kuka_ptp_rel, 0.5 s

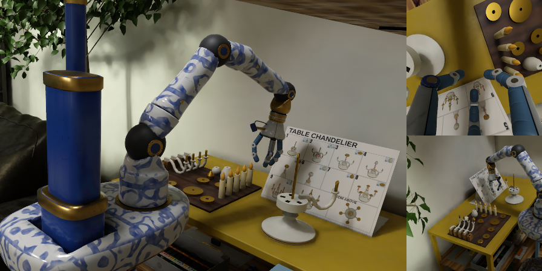R joints 12 34 -5 85 7 70 -58, 524 -114 174, -14 10 -99, 78 62 -5, 42, tips 0 -29 147, 25 15 147, -25 14 146. Torso joints 508. Base. Camera -631 -772 582, 75 62 -25, 65 -76 7

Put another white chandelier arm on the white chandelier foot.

PTP_REL {A1 -11.04, A2 -0.63, A3 1.88, A4 2.59, A5 3.69, A6 -3.79, A7 20.26}
